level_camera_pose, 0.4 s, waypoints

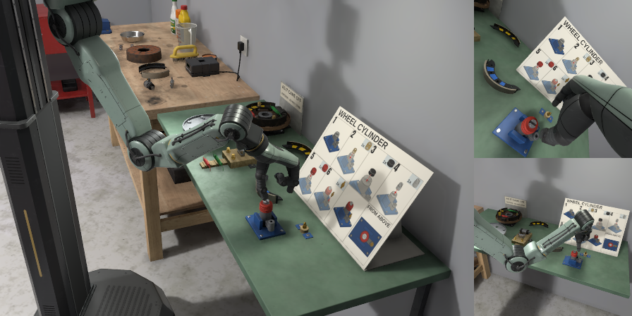R 123 719 1093, 6 99 -8, 91 -2 42, 37, tips 19 17 149, 19 95 150, 8 52 90, -13 48 80. Base. Camera 1728, 1 49 87, 100 -2 0
R531680523506599492591498542037t500500500i500500500m500500500r500500500 B500500500

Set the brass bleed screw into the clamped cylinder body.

R535680522506600494587497549016t500515500i501482500
